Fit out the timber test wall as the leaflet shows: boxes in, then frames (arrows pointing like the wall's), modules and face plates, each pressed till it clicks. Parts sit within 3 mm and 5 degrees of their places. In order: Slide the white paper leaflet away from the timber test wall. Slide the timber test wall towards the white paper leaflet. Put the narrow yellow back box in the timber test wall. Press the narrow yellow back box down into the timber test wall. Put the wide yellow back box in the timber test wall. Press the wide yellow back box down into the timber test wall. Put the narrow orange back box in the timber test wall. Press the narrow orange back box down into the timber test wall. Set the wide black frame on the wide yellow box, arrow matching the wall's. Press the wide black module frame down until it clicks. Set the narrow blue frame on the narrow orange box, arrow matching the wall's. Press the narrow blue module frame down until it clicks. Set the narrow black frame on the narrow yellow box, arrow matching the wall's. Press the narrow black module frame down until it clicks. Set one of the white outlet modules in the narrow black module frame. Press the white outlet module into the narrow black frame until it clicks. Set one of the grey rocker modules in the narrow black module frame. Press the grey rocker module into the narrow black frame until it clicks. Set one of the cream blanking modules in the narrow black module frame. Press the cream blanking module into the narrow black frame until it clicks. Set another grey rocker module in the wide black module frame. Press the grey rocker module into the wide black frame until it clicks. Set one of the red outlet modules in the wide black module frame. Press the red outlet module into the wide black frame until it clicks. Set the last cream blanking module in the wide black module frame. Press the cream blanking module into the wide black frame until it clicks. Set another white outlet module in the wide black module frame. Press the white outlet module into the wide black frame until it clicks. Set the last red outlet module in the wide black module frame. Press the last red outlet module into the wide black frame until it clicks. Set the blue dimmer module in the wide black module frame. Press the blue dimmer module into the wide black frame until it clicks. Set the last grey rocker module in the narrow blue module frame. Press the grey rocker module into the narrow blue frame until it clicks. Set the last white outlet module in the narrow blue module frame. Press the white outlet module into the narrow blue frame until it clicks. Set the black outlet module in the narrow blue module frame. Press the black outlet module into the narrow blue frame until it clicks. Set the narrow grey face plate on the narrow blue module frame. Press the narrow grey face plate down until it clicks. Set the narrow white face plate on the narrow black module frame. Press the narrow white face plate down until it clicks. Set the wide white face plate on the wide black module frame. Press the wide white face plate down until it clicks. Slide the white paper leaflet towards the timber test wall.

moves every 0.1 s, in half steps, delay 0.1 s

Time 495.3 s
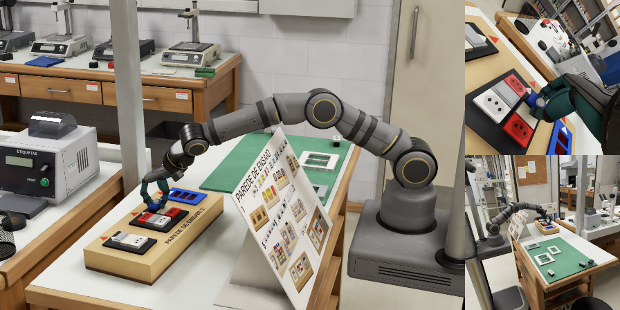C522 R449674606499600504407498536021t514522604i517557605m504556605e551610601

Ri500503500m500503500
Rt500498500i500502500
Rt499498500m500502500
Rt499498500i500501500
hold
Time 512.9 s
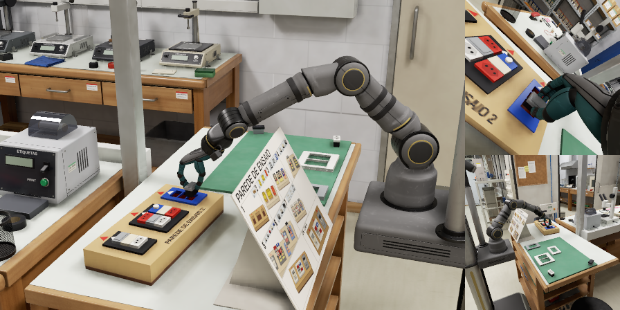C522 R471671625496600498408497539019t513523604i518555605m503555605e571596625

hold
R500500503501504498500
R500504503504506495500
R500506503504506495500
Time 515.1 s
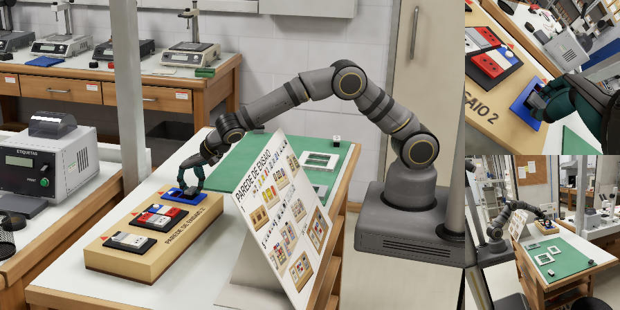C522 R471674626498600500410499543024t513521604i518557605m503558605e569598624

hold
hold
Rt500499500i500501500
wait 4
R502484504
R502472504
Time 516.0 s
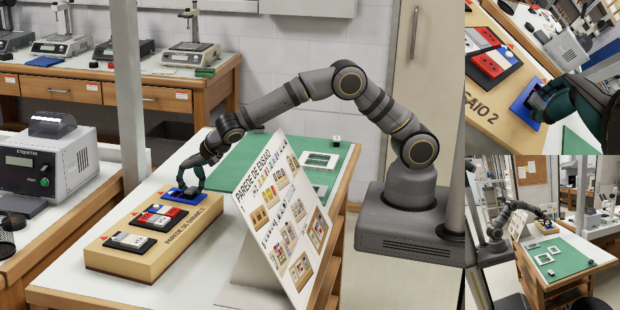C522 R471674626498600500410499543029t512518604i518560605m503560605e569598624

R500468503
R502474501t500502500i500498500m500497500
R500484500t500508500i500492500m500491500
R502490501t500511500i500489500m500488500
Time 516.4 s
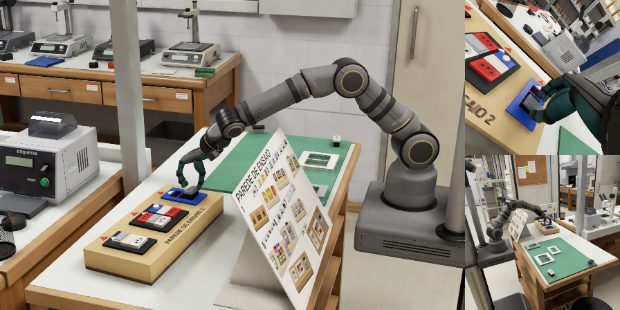C522 R471670626498600500410499543027t513519604i518559605m503559605e570597624

Rt500507500i500493500m500497500
Rt501511497i499493498m500496498
R500498503t500500501i500498500m500497500
Rt500502500i500498500
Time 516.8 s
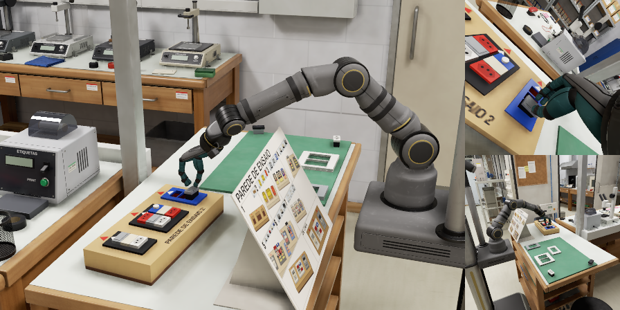C522 R471669626498600500410499543009t513529604i518550605m503551605e571597624

Ri500501500m500501500
Rt502519493i499488496m500494497
Rt500501500i500499500m500499500
Rt501506498i500497499m500497499
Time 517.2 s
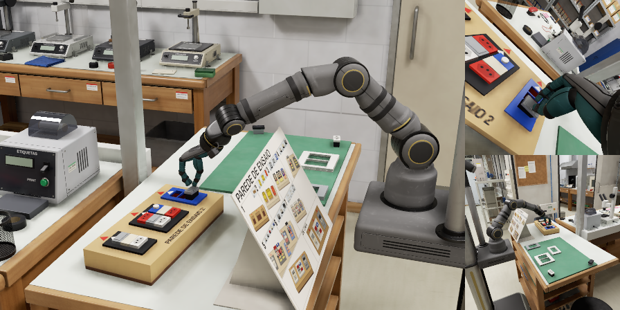C522 R471669626498600500410499543000t513537602i517545604m503547604e571597625

R502506501t500499501i500501500m500500501
R502514501500500497500t500499500
R502522501t500502500i500498500
R499526502t500495501i500501501m500502500
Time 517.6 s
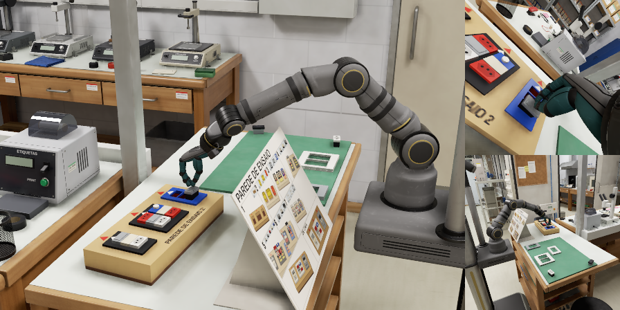C522 R471670626499600500410499543000t513535603i517546604m503546605e570597624

R499528502500498497500m500502500
R500534503t500494502i500502501
R500530503i501503501m500501501
R502532504i500502501
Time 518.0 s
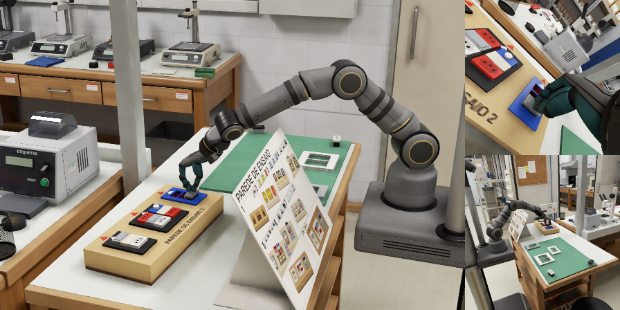C522 R471673626500600500409500542000t513533603i517546605m503547604e569598624

R500532503t500504498i500497499m500499500
R502528501t501510497i500494498m500497499
Rt501508497i500495498
Rt500507498i500496499m500499500
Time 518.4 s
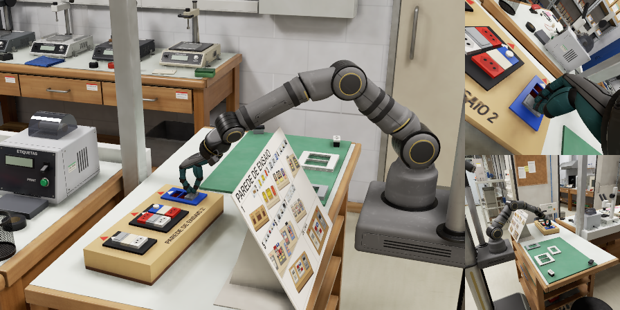C522 R471674626499600499409500542000t513535603i518544604m503545604e569599624

Rt500503499i500499499
Rt500501500i499500500m500501501
Rt500500501i500501500
Rm500502501
R499516504501502498500t500499501i500501501
R499496504t500496501i500503501m500504501
R507480514501504498500t500491501i500507501m500507501
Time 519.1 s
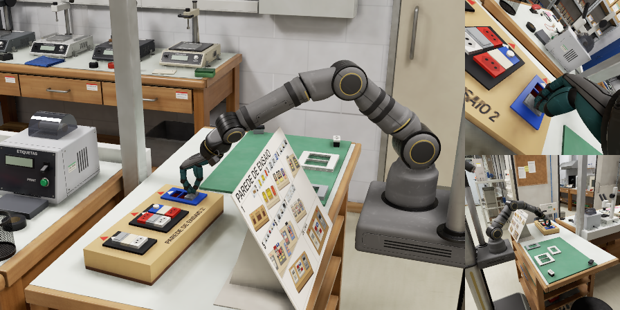C522 R471674626499600499409500542000t513536603i518545604m503545604e569599624

R521470528501510498500t500484501i500514501m500513501
R545468552500520500500t500480501i500518501m500516501
R572480579500532500500t500486500i500512500m500512500
R593494602500544500500t500493500
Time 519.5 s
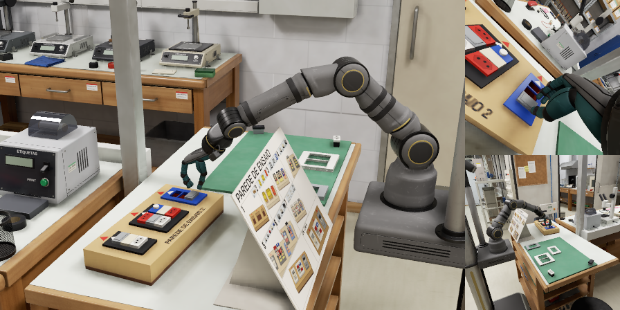C522 R475670631500600500412500548028t513519605i518560606m503560606e574594625

R607504616500556500500
R612506622500566500500
R614508626500574497500
R614508626500580497500e534478512
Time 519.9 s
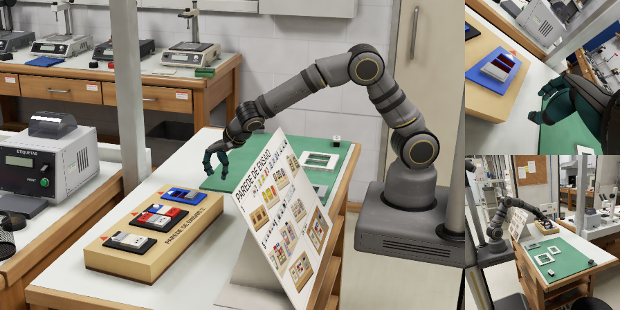C522 R489671646499600500427500569036t513515604i518563605m503564605e581588625

R614508626500584497500
R612508625501588498500
R610508624501590498500
R609508620501590498500
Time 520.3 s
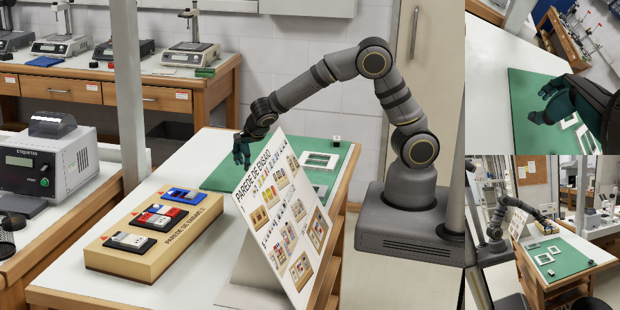C522 R508672666500600499464501593036t513515604i518563605m503564605e586585627

R606508617501590498500
R604508616501590498500
R602508615501590498500
R602508615500590500500
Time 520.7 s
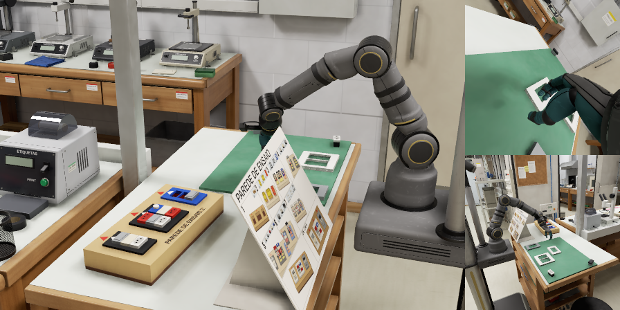C522 R527673687500600499520501598036t513515604i518563605m503564605e585586631

R604510613500590500500
R605508615500590500500
R606508617501590498500
R609508620501588498500
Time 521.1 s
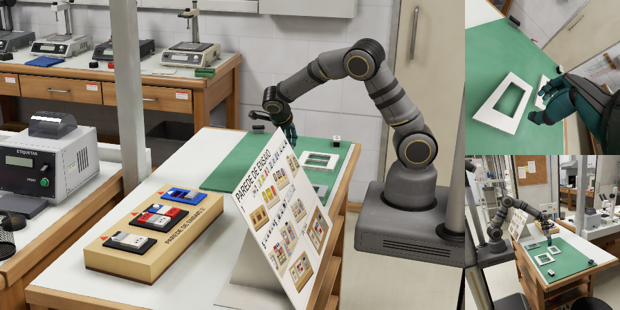C522 R544675705499600500565501576036t513515604i518563605m503564605e580590638

R610508621501586498500
R612508622500584500500
R613508624500580500500
R612510625500574500500
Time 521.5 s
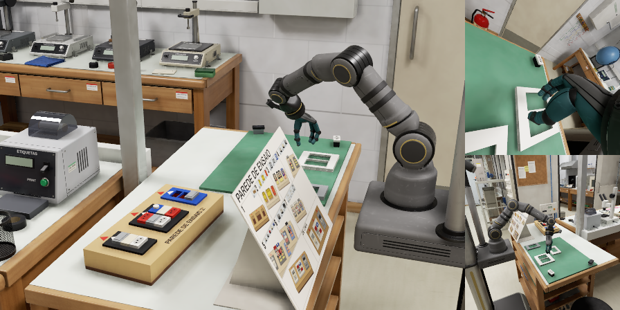C522 R560676722500600500591500542036t513515604i518563605m503564605e576597648

R613510624500568500500
R605508615500558500500
R592508599502546501500
R570506578503534500500
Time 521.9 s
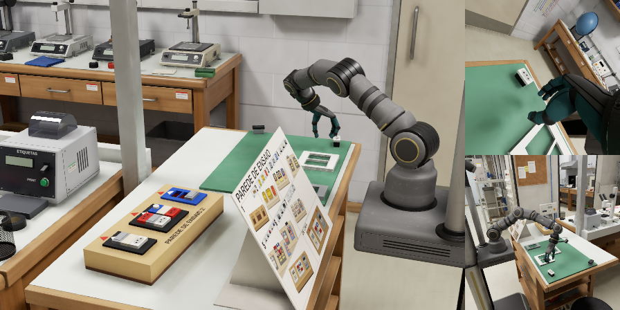C522 R580678744500600499600500499036t513515604i518563605m503564605e579613671

R548506555503522500500
R531506535
R519504521500506500500
R511504512500504500500
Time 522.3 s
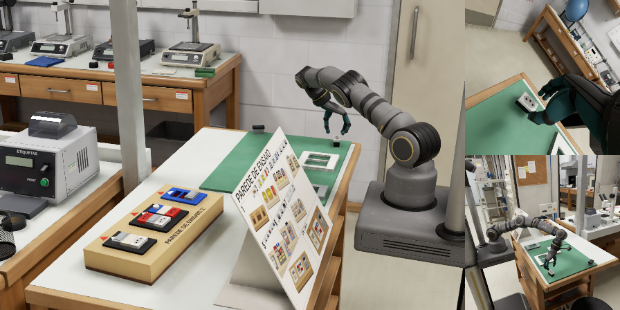C522 R589679753500600500599500487036t513515604i518563605m503564605e584621679

hold
hold
hold
hold
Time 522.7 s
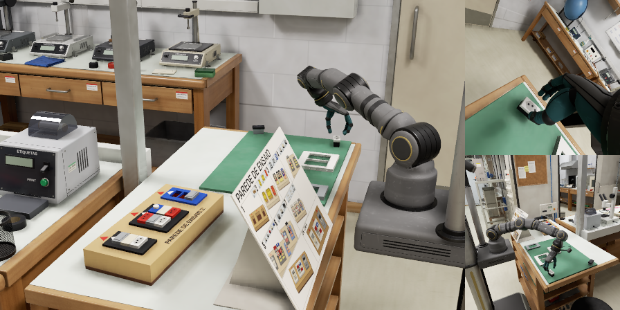C522 R590679754500600500599500485036t513515604i518563605m503564605e584623680

hold
hold
R498498499
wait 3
R498508499500498500500
R497516497
R497526497
R498530496
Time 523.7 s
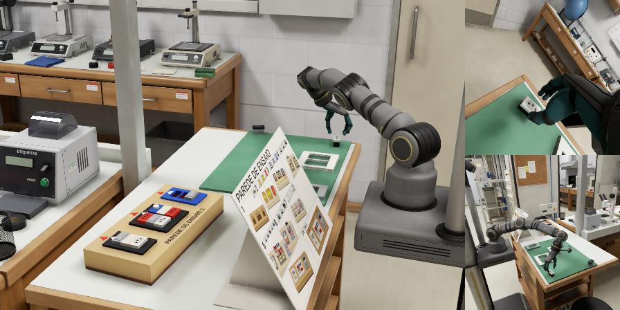C522 R589680753500600500599500486036t513515604i518563605m503564605e584623679

R498528499
R500522500t500503500i500498500m500497500
R500514500t500509500i500492500m500492500
R500508500t500503500i500499500m500499500
